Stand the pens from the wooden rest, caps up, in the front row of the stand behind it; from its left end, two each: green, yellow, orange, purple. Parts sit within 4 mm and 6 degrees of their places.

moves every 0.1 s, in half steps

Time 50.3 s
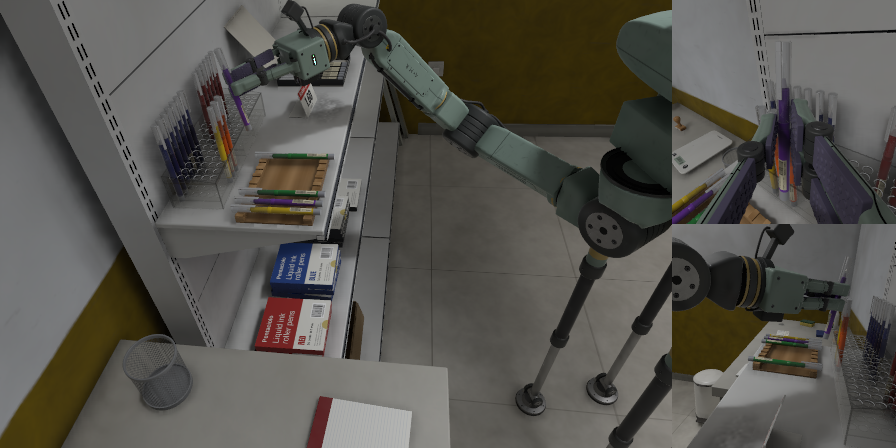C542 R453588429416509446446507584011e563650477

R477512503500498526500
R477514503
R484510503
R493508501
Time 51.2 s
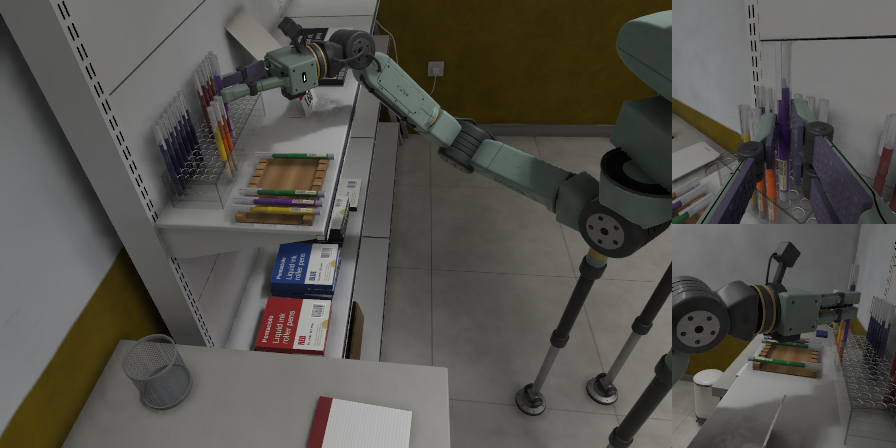C542 R449591430416500445445501584011e561657475

R497504497e492508493
R497508497e492510493
R499512498e497512497
R500510500e504508502
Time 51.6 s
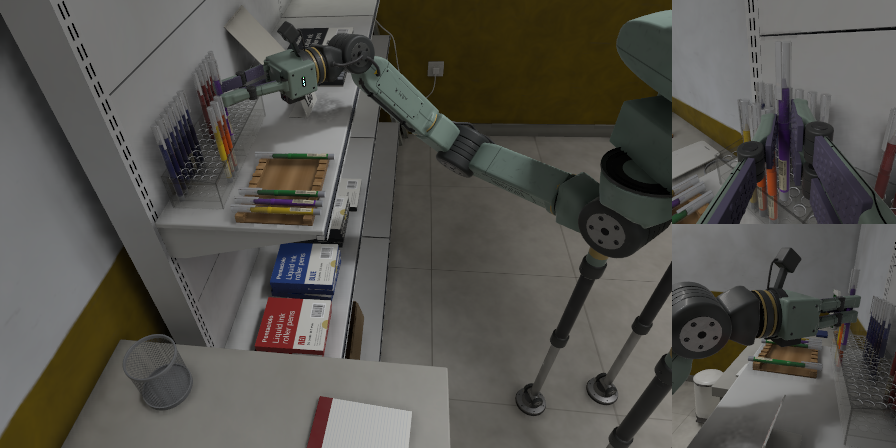C542 R448593430416500445445501584011e560659474

R500510500
R500512500
R500512500
R500512500
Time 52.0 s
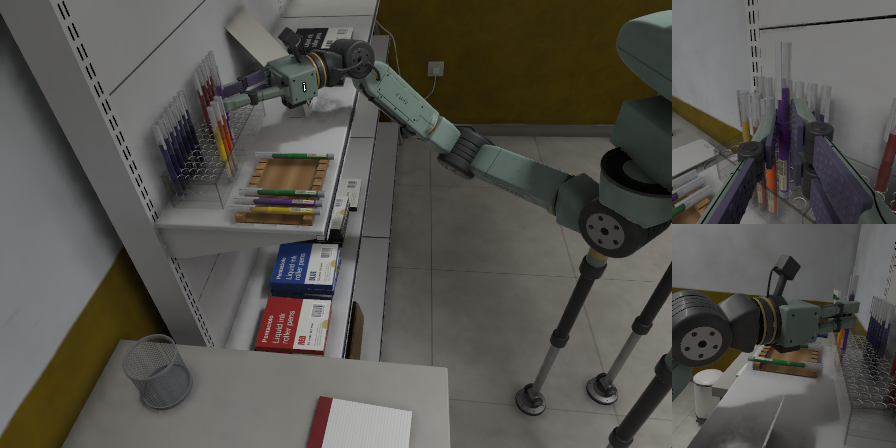C542 R448595430416500445445501584011e561661475

R500512500
R500510500
R500510500
R500512500
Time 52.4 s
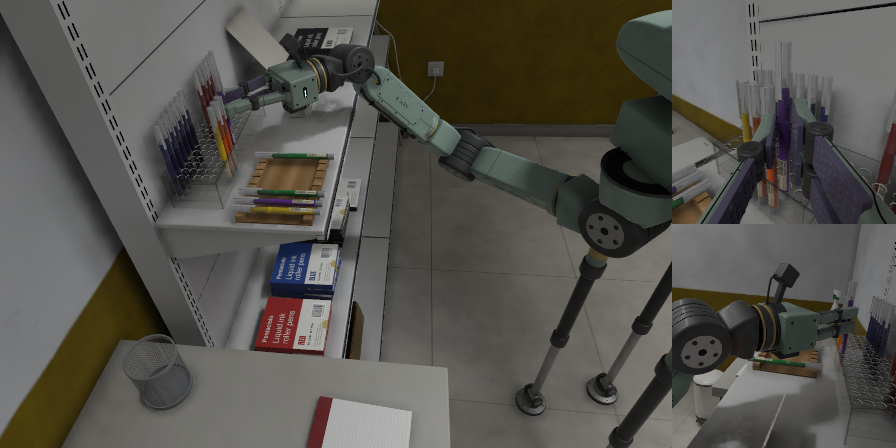C542 R448598430416500445445501584011e561663475

R500512500
R500510500
R500510500
R500512500
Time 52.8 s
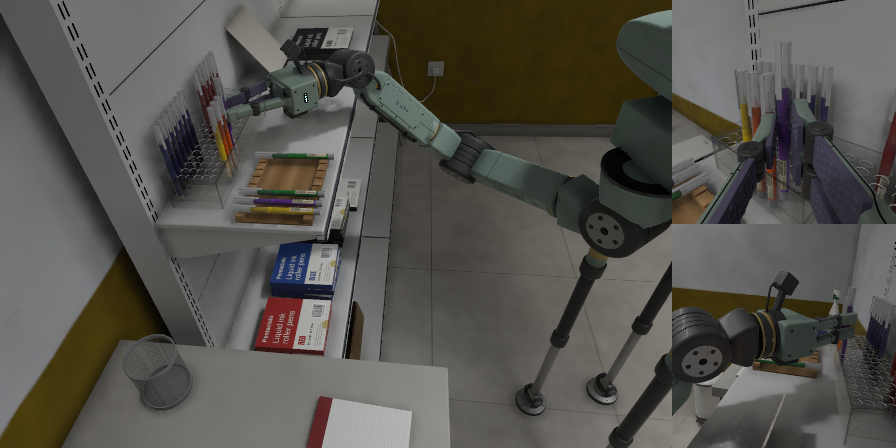C542 R448601430416500445445501584011e562665475

R500512500
R500510500
R500510500
R500512500
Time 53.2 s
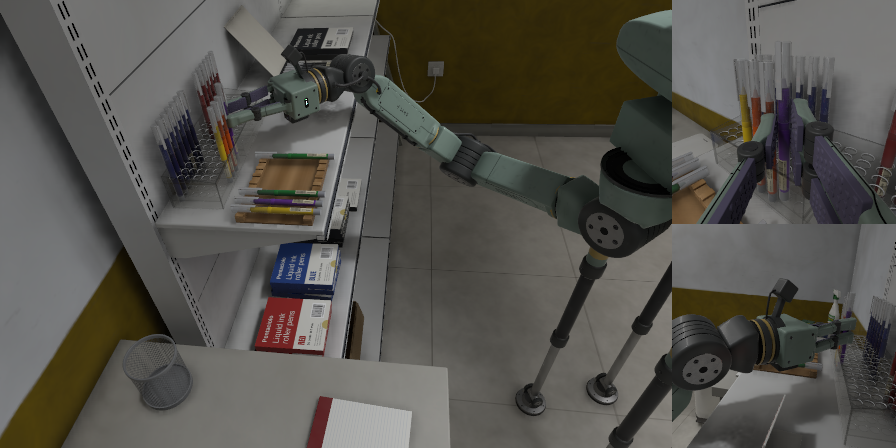C542 R448603430416500445445501584011e563666475

R500512500
R500512500
R500510500
R500508500
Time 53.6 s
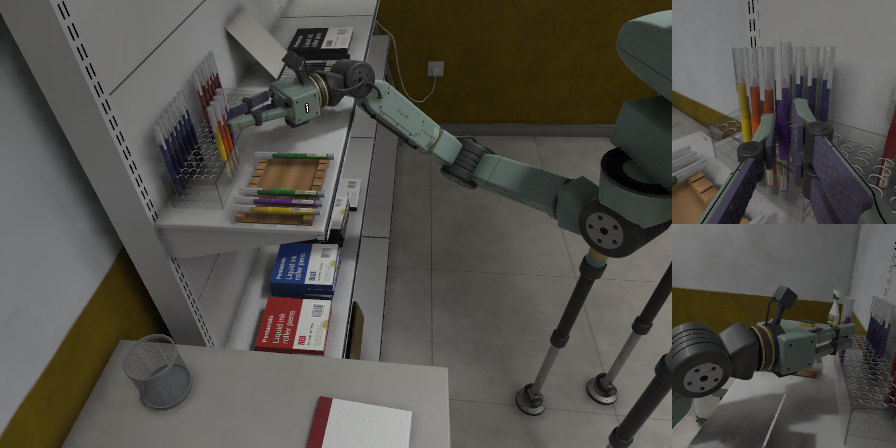C542 R448605430416500445445501584011e563668475

R500506500
R500504500
hold
hold
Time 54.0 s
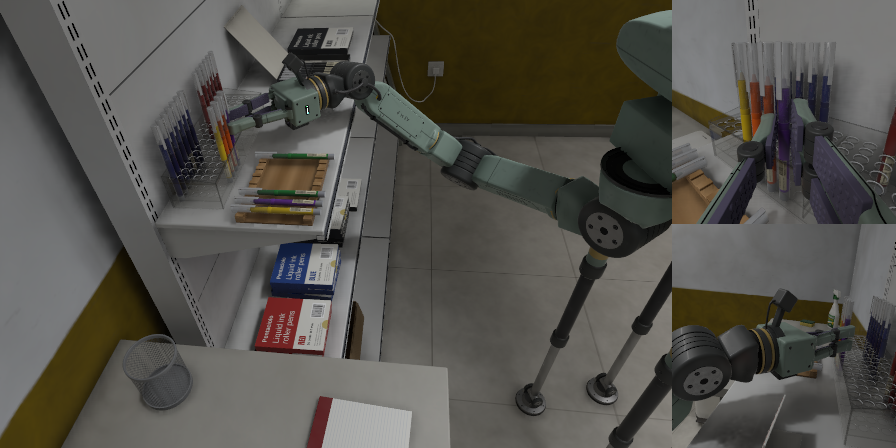C542 R448606430416500445445501584011e563669475

R500500500500500500510
R500500500500500500506
hold
hold
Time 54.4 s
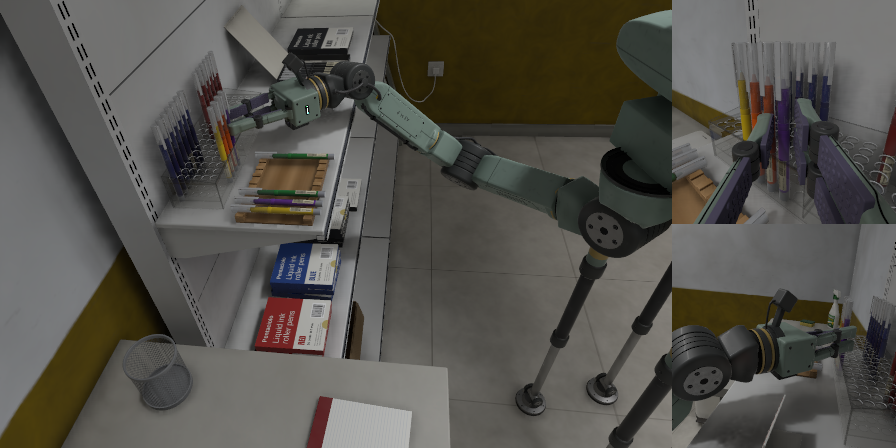C542 R448606430416500445445501584017e563669475

hold
R508500504
R516500507
R528500506500500487500
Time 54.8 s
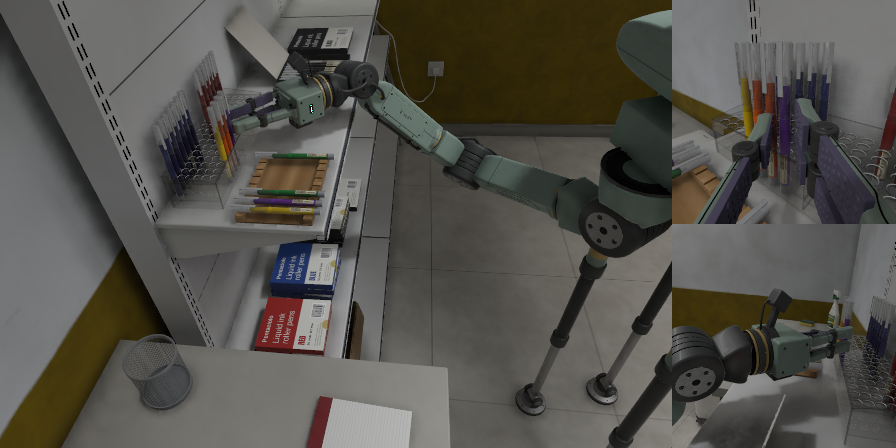C542 R451606431416501445445502584017e565670476

R536500499499502470500
R538498493499504460500
R531498488496504454500
R526500481497504451500
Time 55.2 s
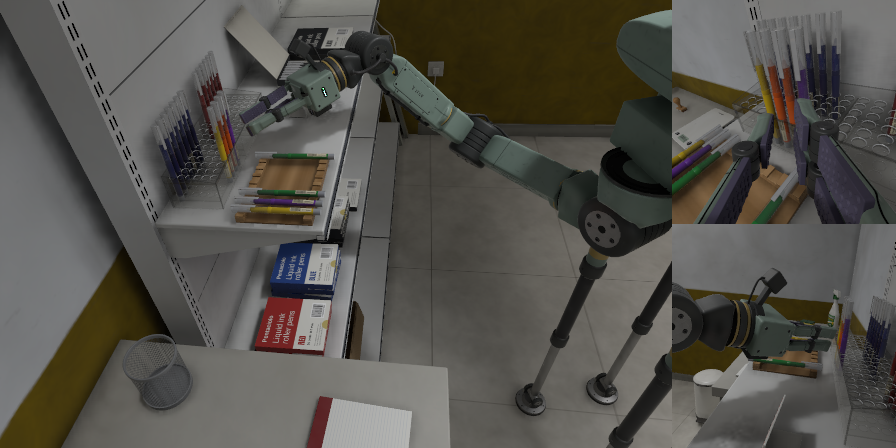C542 R458606429419525447451520585017e568657480

R525502477498502450500
R524502473498502450500
R520504471498504453500
R516506469498504453500
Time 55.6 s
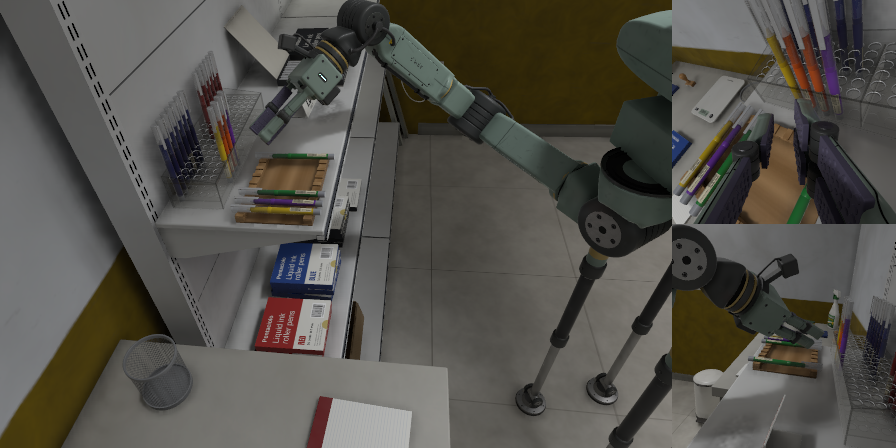C542 R463607423432552448464538585017e566640478

R515508467497504451500
R513508469498504453500
R512510467499504452500
R509510467498504453500
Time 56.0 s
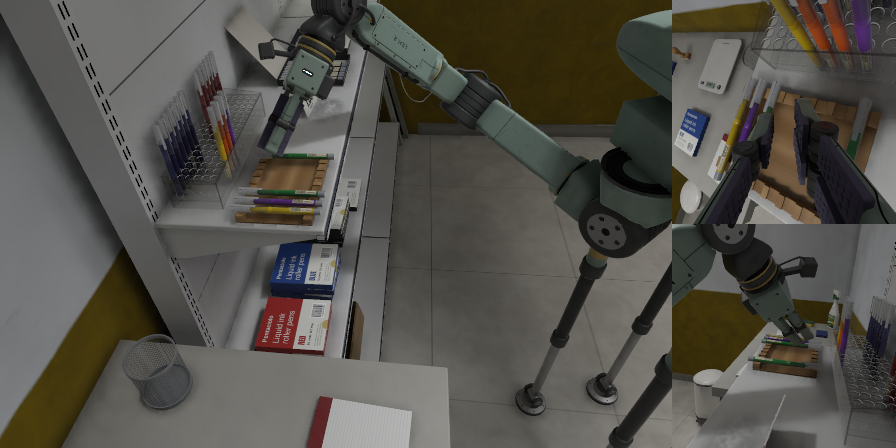C542 R466609416454572449483549585017e559626470

R508510468497504451500
R505512471498504450500
R501512473498504453500
R501512476499502460500
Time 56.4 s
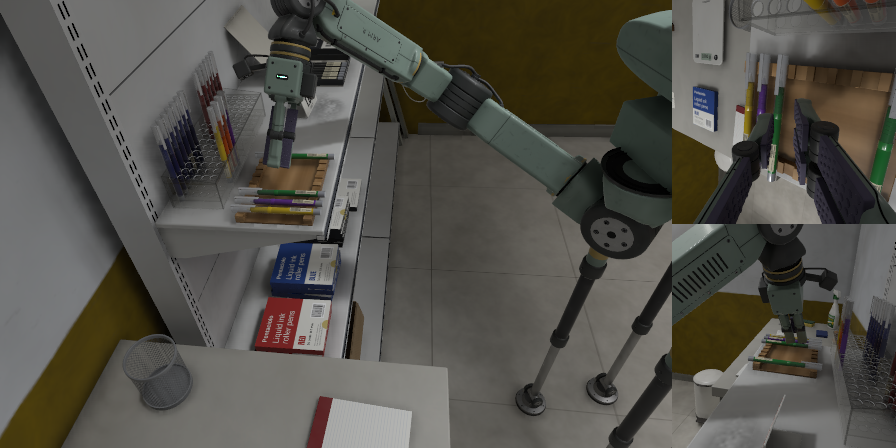C542 R467611409481583448504554584017e550616457

R501514479498502466500
R501514482501502479500
R500514487501502489500
R499506493
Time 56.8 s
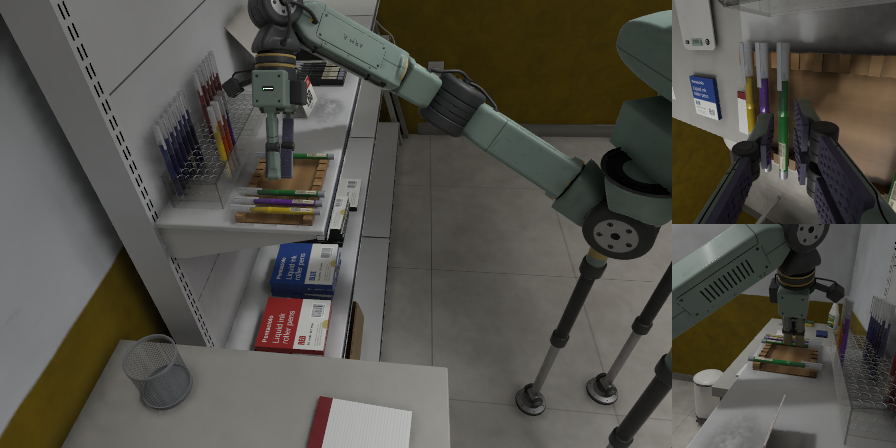C542 R467614406493585448513553584017e545614448

R500502497
hold
hold
R498512494
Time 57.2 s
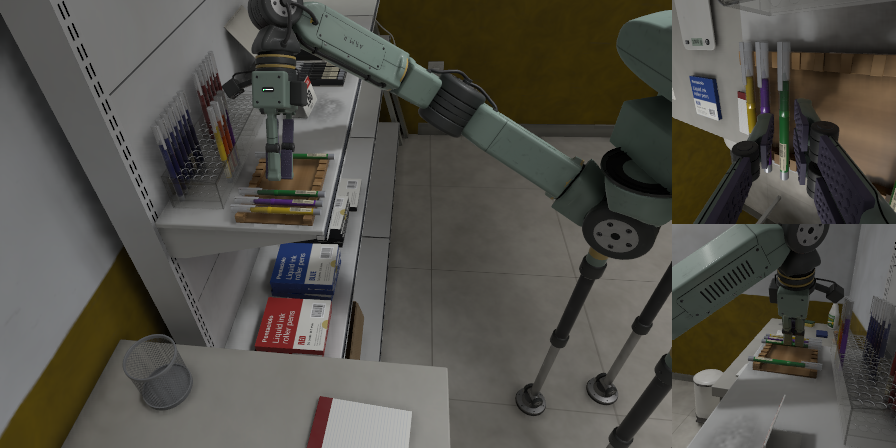C542 R467614405492585448513553584017e545614448

R497522487
R497524487
R498520488
R499512493
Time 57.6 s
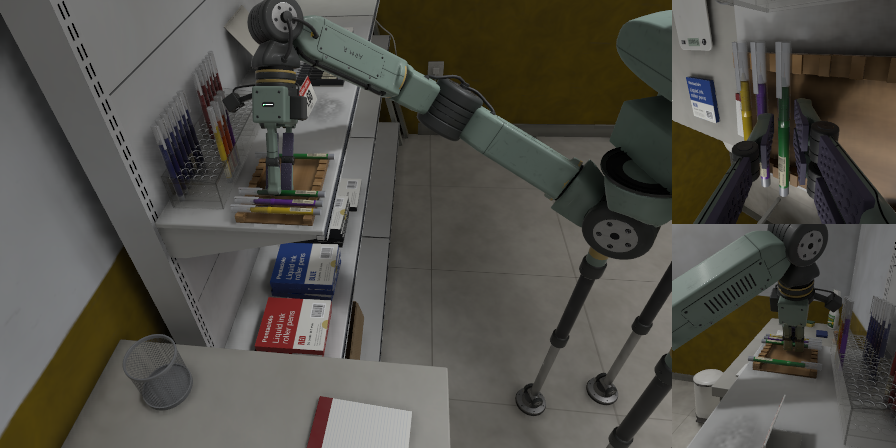C542 R467619403492585448513553584017e544618450

hold
hold
R500500500500500500491
hold
hold
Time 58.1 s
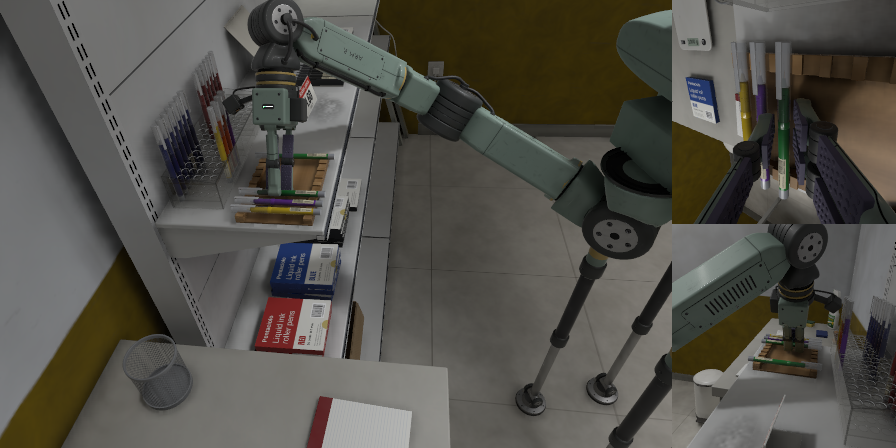C542 R467619403492585448513553584016e544618450

hold
hold
hold
R500500500500500500497
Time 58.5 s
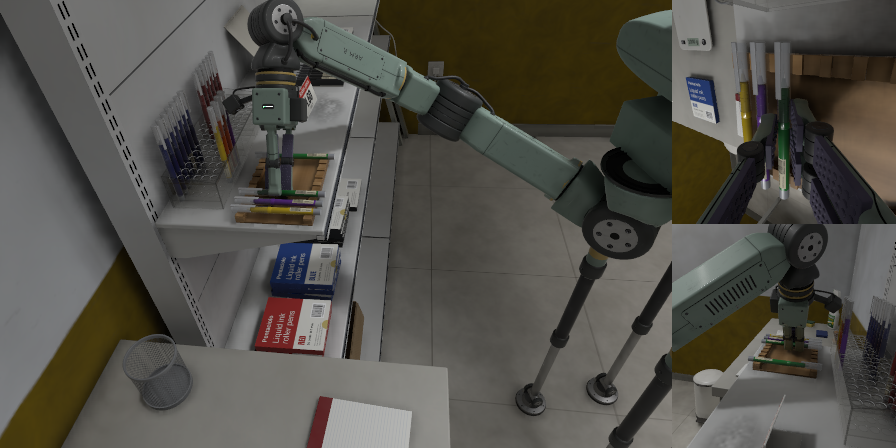C542 R467619403492585448513553584011e544618450

R500494500500500500497
R501486504500500500497
R502486519500500500497
R504494530500500500497
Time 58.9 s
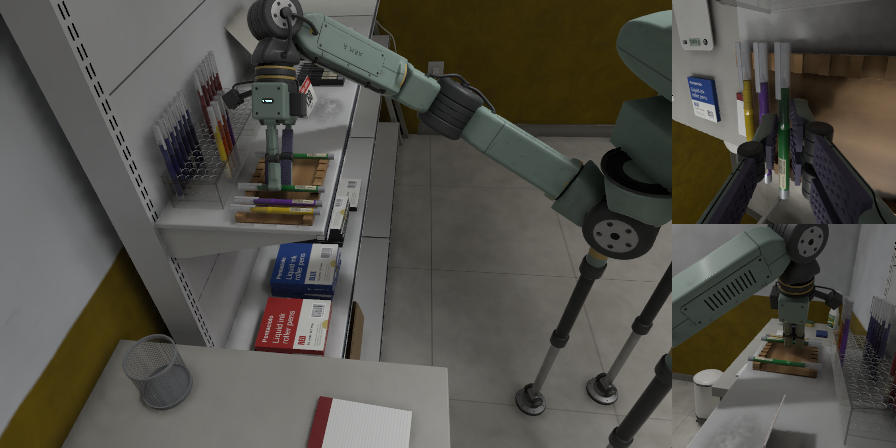C542 R467617403492585448513553584011e545617449

R503504523500500500497
R502512509500500500497
R501512502500500500497
R500508503500500500497
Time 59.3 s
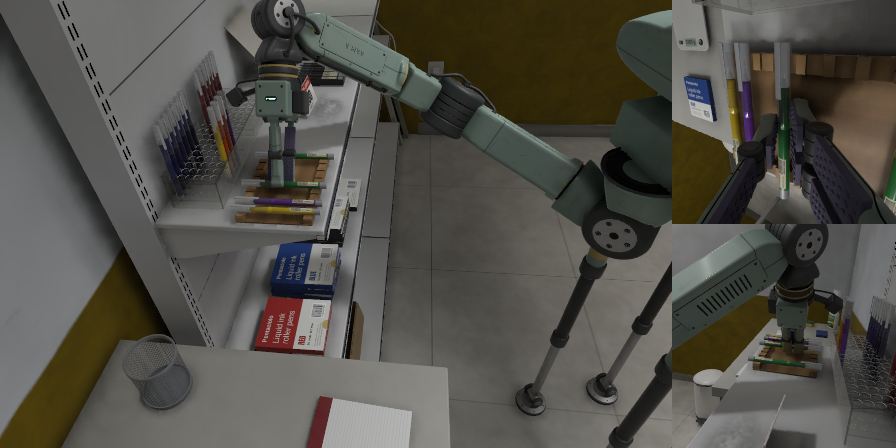C542 R467619407492585448513553584011e546618452

R498504501500500500497
R500500500500500500497
R500500500500500500497
hold
R500500500500500500510
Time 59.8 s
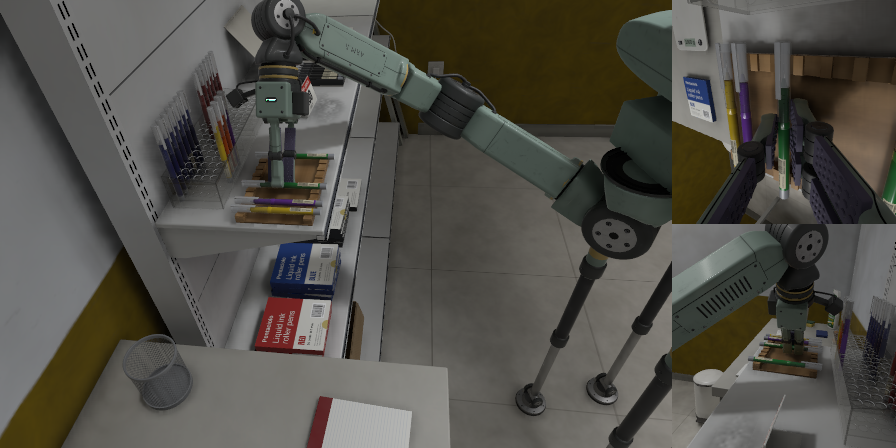C542 R467619408492585448513553584011e546618452

R500500500500500500506
hold
hold
hold
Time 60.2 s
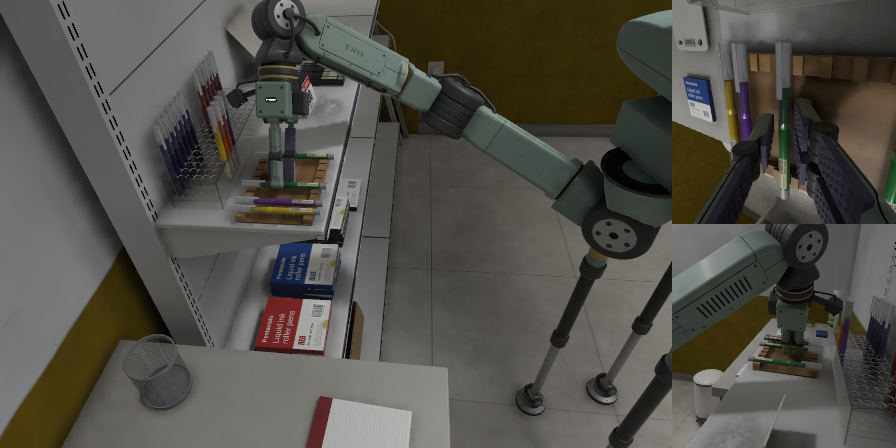C542 R467619408492585448513553584017e546618452

R501492504
R502482506
R502472496
R498470481
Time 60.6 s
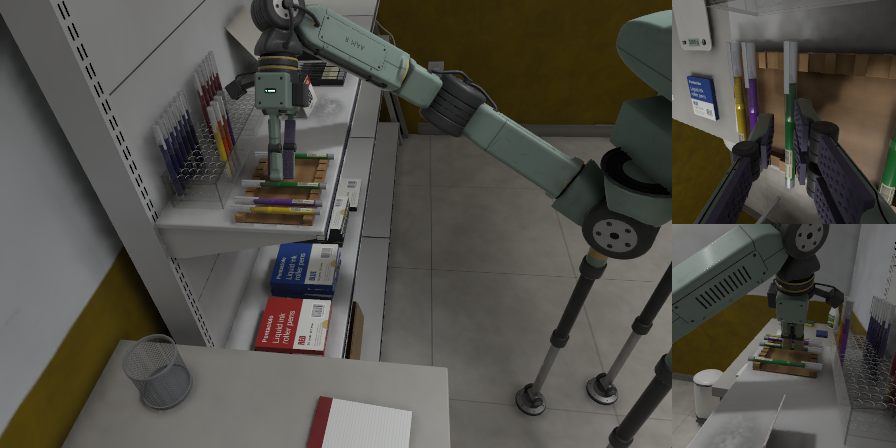C542 R467616408492585447513553584017e545616450

R495478465500498503500
R494492461
R496502470
R497508484
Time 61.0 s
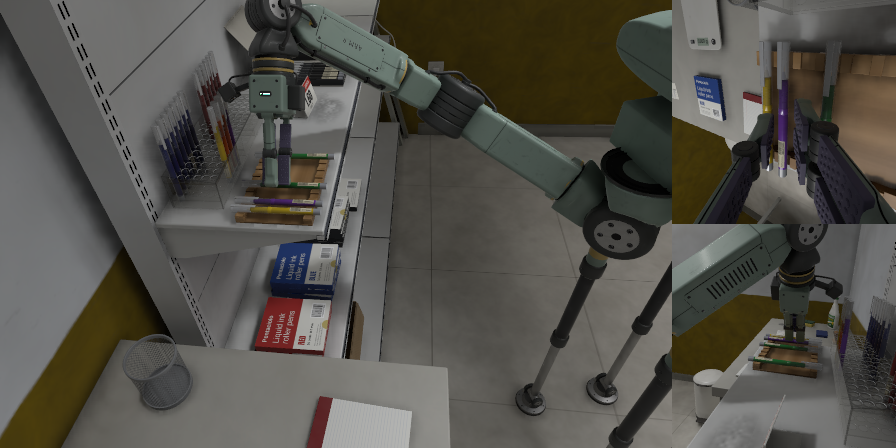C542 R466614400492585447511553584017e544614446

R499508493
hold
hold
hold
R498510494
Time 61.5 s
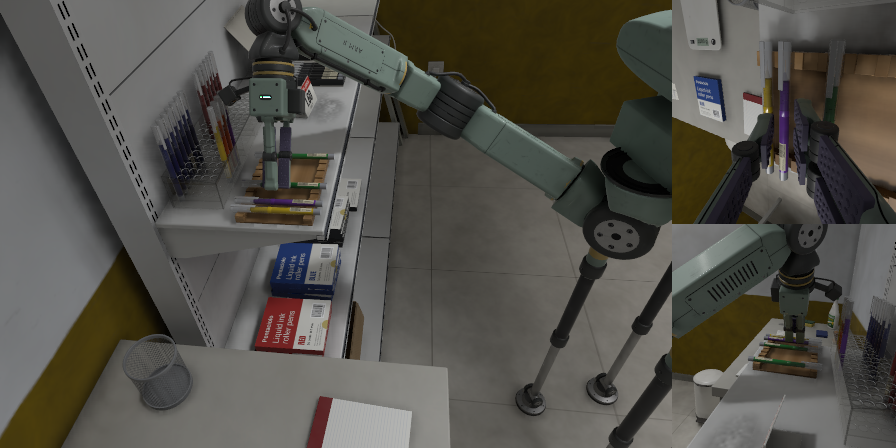C542 R466614400492585447512553584017e544615447

R496522488
R496526485
R498518488
R499510493
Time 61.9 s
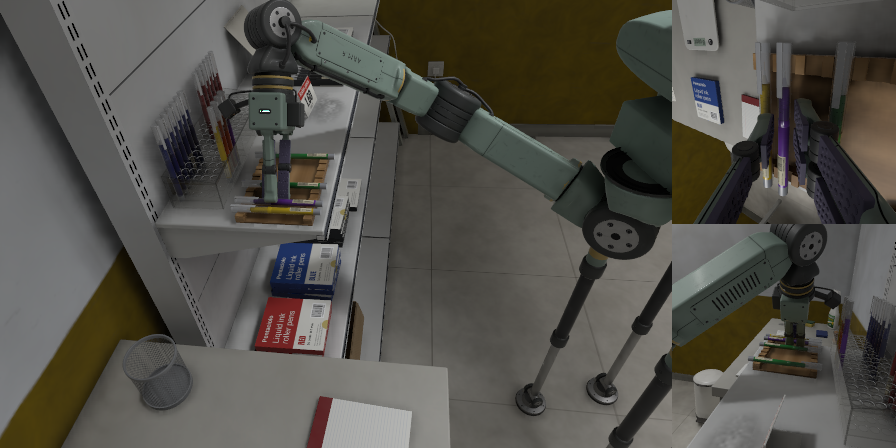C542 R466619397492585447512553584017e543618448

R500506497500500500491
hold
R500500500
hold
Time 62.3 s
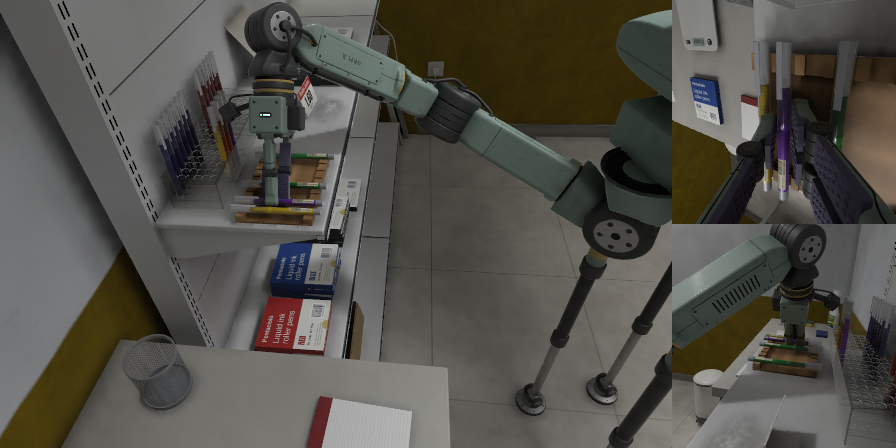C542 R466620397492585447512553584012e543618448

hold
R500500500500500500496
R500498500
R498494501
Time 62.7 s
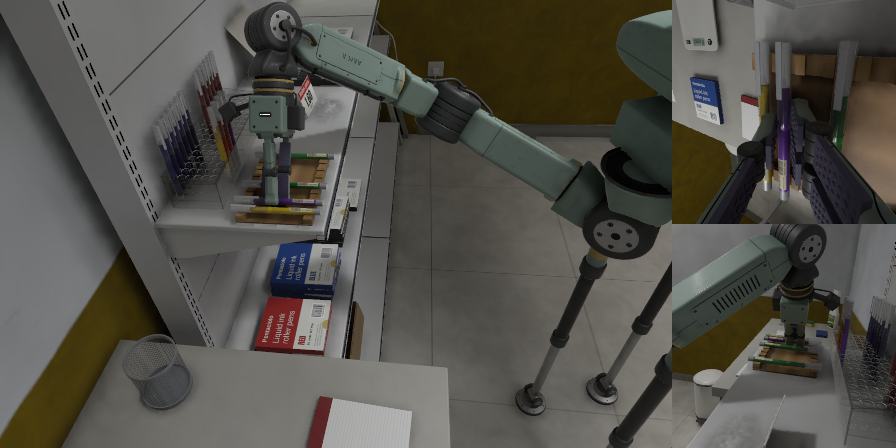C542 R466619397492585447512553584011e543618448

R501486504
R501474514501500507500
R501462527501498517500
R501448540502498532500
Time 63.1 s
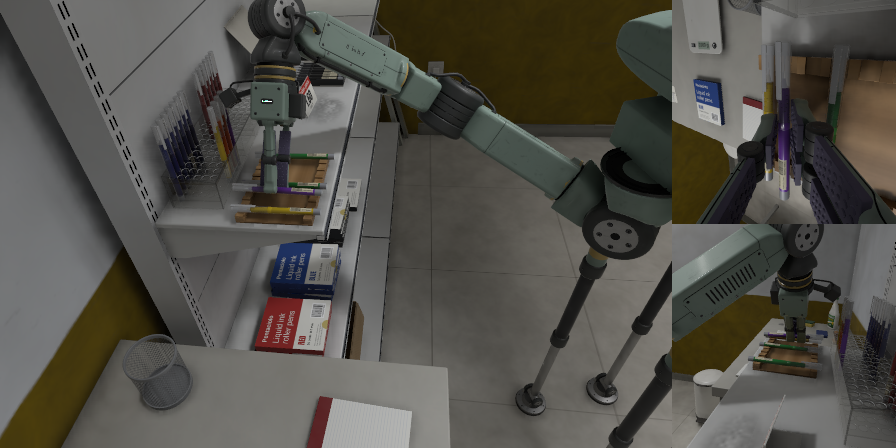C542 R466614400487584448508554584011e545615449

R502442550502496544500e538500554
R498442555502496550500
R494450556501496548500
R491452556503496549500
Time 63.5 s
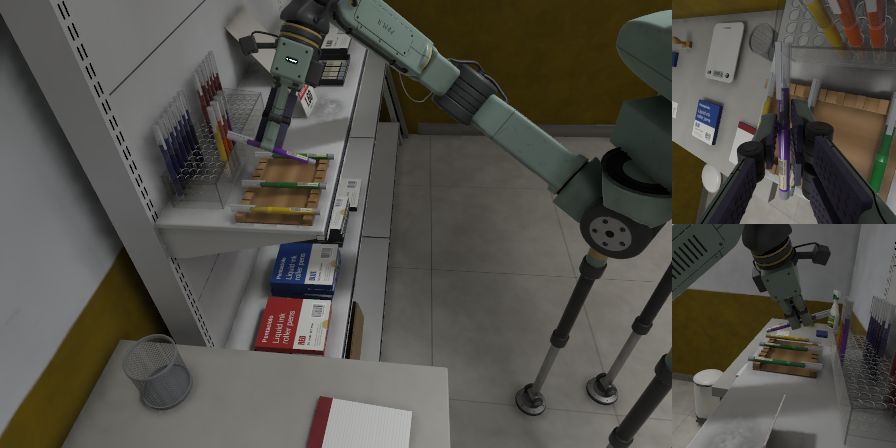C542 R465602412460576448487551585011e554616461

R486456553503496549500
R482462551502496550500
R481468546501496548500
R480472542502496550500
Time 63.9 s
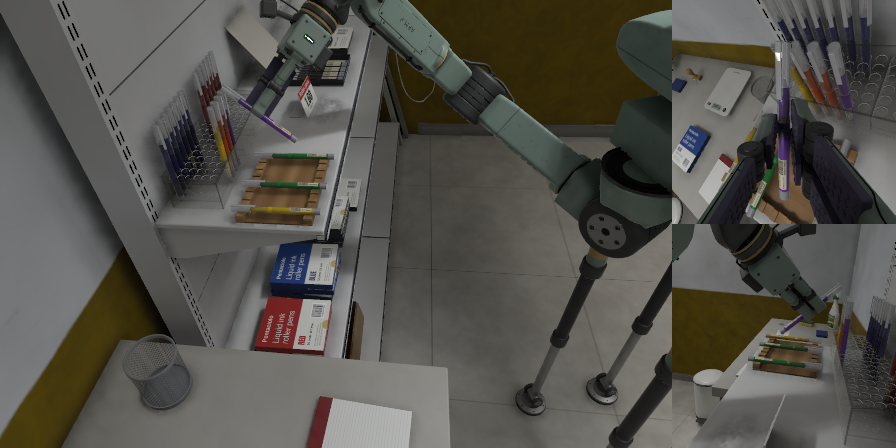C542 R462593423436557448467540585011e561623471

R476476537502496550500
R475482533502496550500
R476486527502496550500
R480492524502496550500
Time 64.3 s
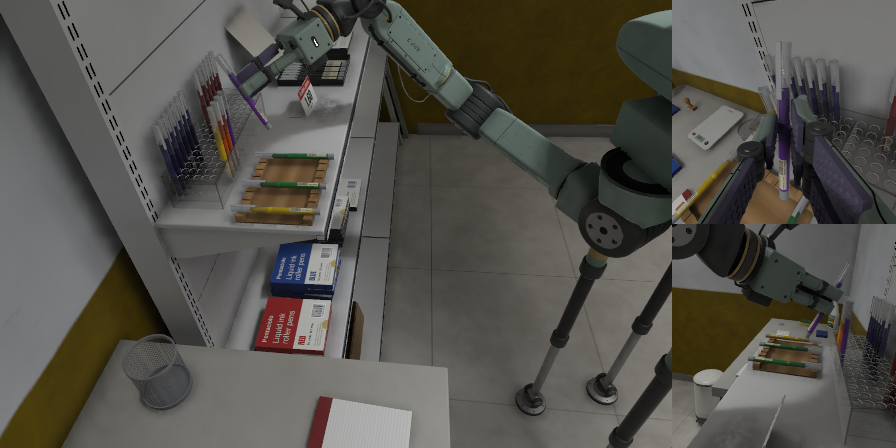C542 R457588430421531447452523585011e564637477

R481498518503496549500
R480504514502496547500
R479508509501496540500
R478510508502498524500
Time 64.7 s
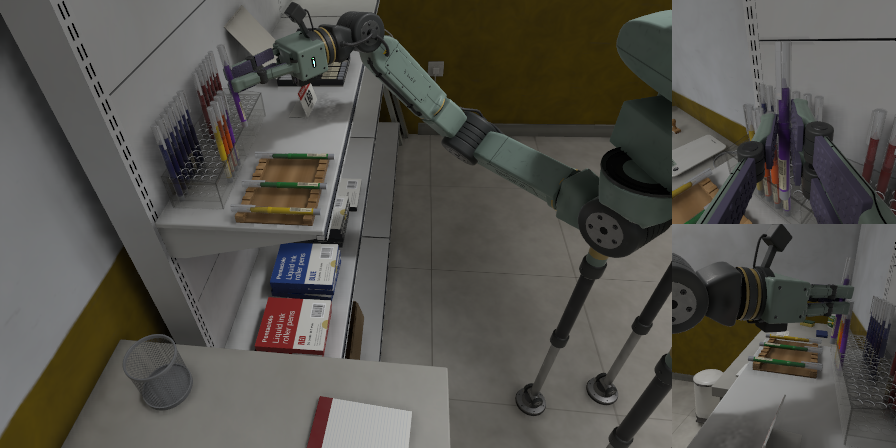C542 R452589434417503445445503583011e563654477

R478512505
R486510501498500501500
R493510501
R497506500
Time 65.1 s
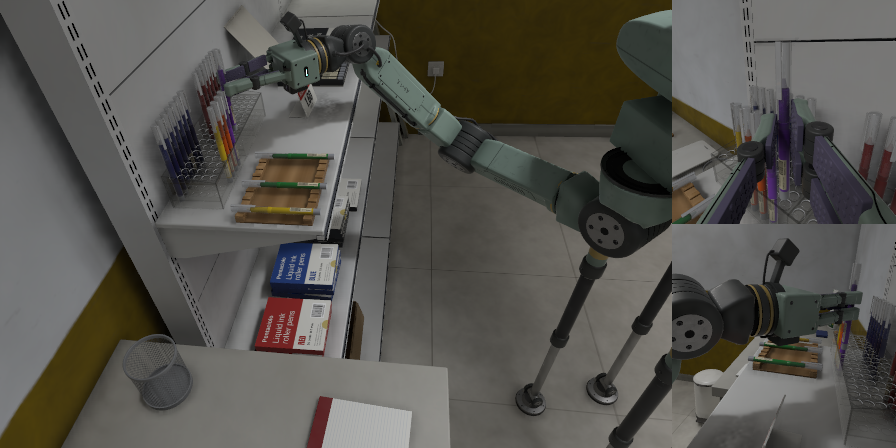C542 R449591434417500445445501583011e561657476

hold
hold
R498502501
R497506500
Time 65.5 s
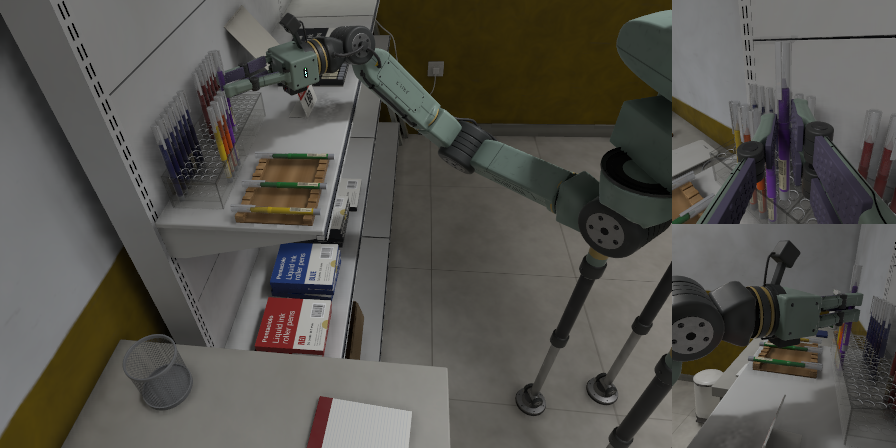C542 R449591434417500445445501583011e561657476

R499508498
R499510498
R500510500
R501510502
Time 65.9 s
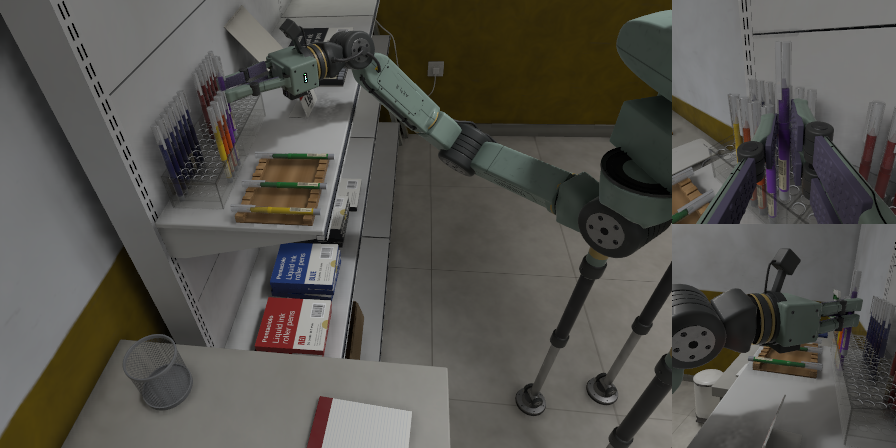C542 R449594434417500445445501583011e561659476

R501512502
R500512500
R499510498
R500510500
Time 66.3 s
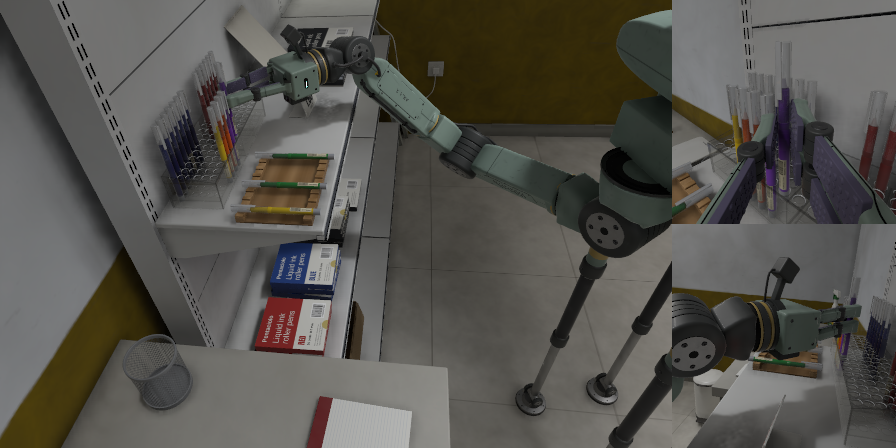C542 R449596434417500445445501583011e562661476

R500512500
R500512500
R500512500
R500512500
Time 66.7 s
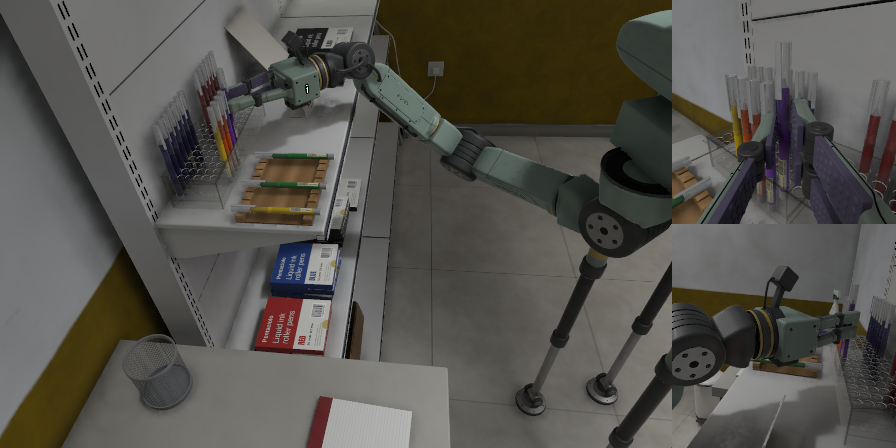C542 R449599434417500445445501583011e563663476

R500510500
R500510500
R500512500
R500512500
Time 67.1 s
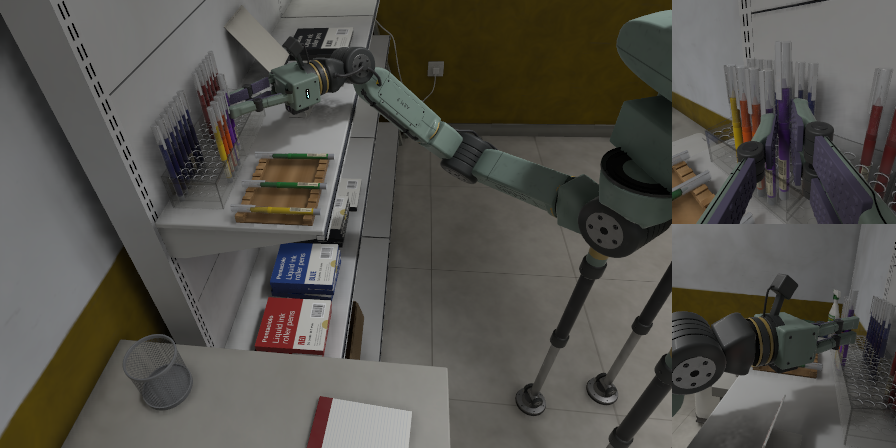C542 R449601434417500445445501583011e563665476

R500512500
R500512500
R500512500
R500510500
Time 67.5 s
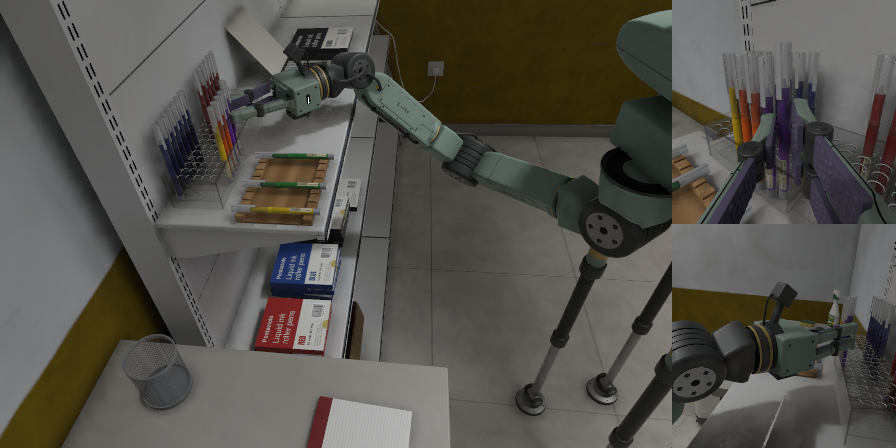C542 R449604434417500445445501583011e564667476

R500510500
R500510500
R500508500
R500506500
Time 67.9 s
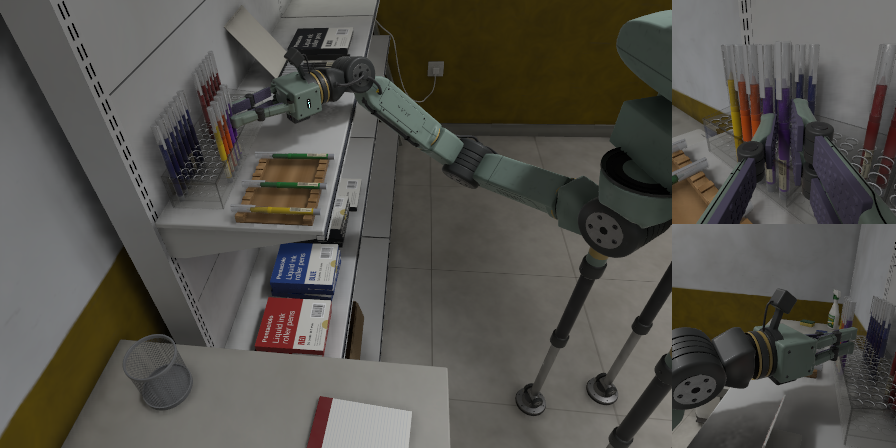C542 R449606434417500445445501583011e564669476

hold
hold
hold
R500500500500500500510
R500500500500500500506
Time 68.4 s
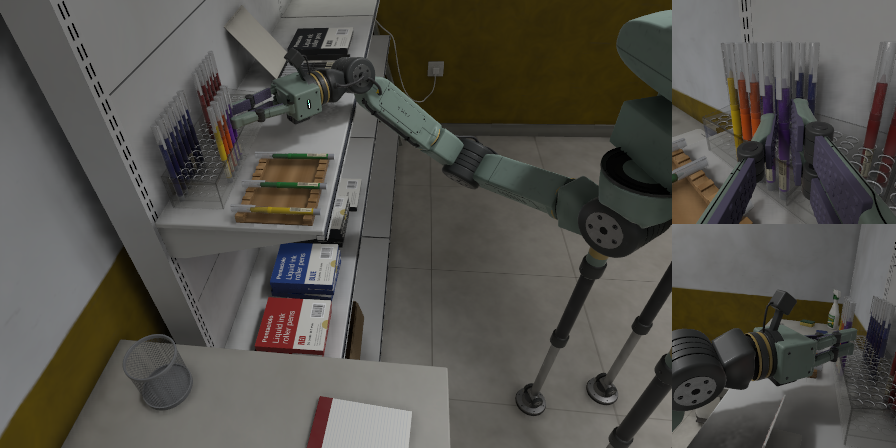C542 R449606434417500445445501583013e564669476

hold
hold
R504500502
R511500504
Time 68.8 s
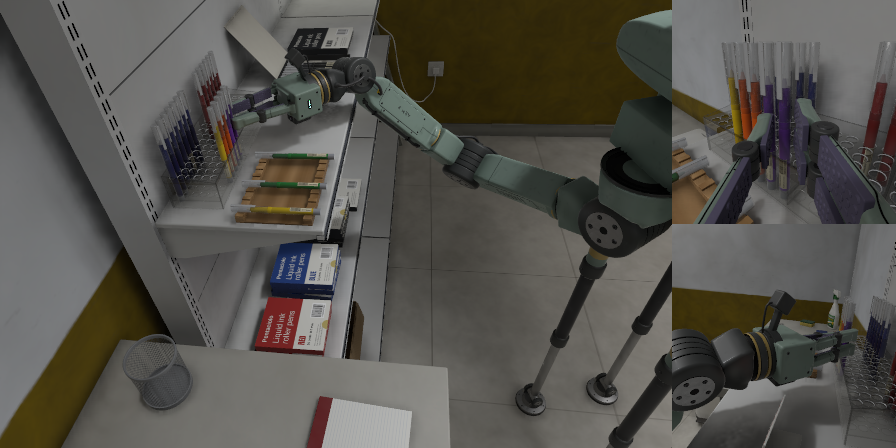C542 R449606434417500445445501583017e565669476

R521500504501500494500
R533500496500502477500
R538498487498504463500e516452520
R532498476498504456500e507434515
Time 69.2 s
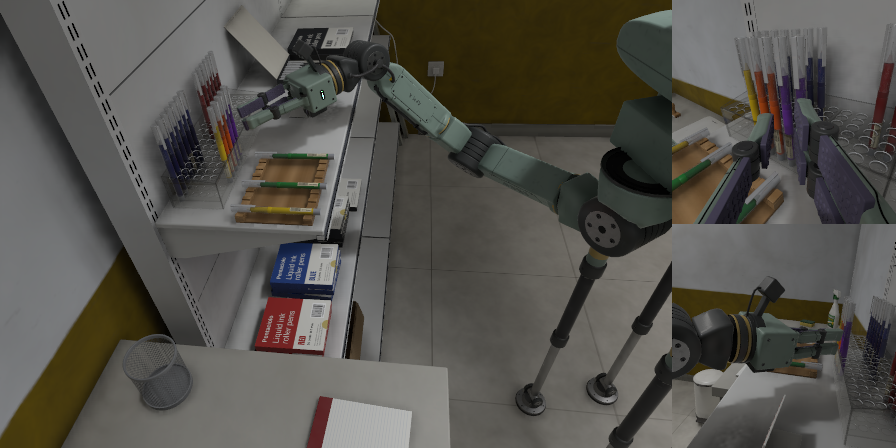C542 R457606433417515446448512584017e568664479

R525502470498502453500e499420508
R522502464497502451500
R521502460498504453500
R519504454498504450500
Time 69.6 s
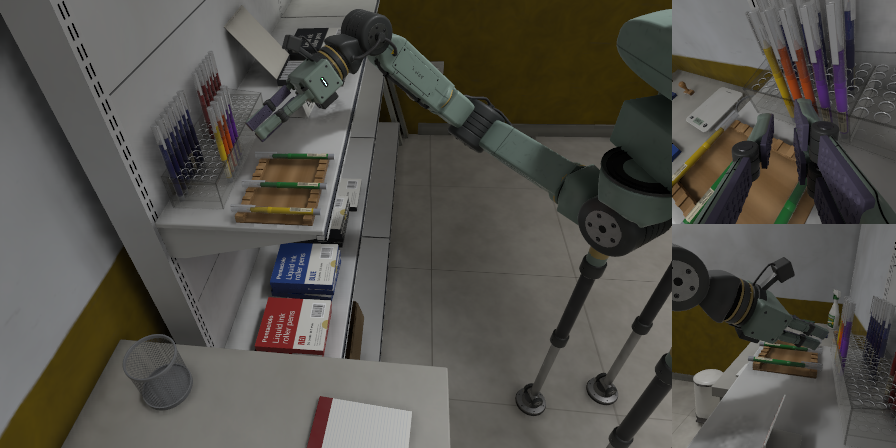C542 R461607424427543448458532585017e567646480

R516504453498504453500
R514506450498504453500
R511508447498504450500
R510508448498504450500
